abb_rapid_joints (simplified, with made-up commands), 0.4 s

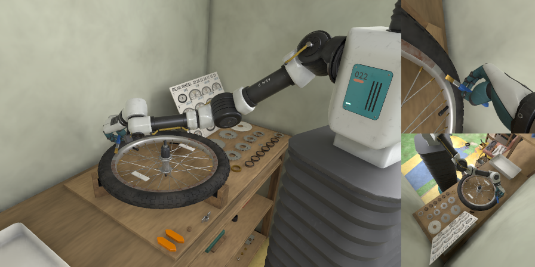R joints 28 38 48 -8 -52 12, 445 -713 929, -30 -49 -82, 86 -52 -1, 8, tips 16 33 124, 24 57 126, 6 57 125, -10 43 56, -22 42 51. Torso joints 444. Base. Camera 706 316 1477, -48 -75 -45, -85 52 4
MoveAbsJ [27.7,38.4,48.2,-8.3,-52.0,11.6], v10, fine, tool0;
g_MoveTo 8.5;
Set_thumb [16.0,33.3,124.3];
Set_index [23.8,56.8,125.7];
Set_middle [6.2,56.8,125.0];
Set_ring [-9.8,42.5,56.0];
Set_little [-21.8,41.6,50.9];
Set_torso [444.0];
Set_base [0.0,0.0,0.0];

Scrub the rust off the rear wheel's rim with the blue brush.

MoveAbsJ [27.0,36.7,48.7,-6.9,-47.3,6.5], v80, fine, tool0;
g_MoveTo 0.0;
Set_thumb [17.5,59.3,114.1];
Set_index [21.1,43.5,120.5];
Set_middle [5.8,45.9,119.0];
Set_ring [-9.9,42.6,55.8];
Set_little [-21.0,40.8,51.6];
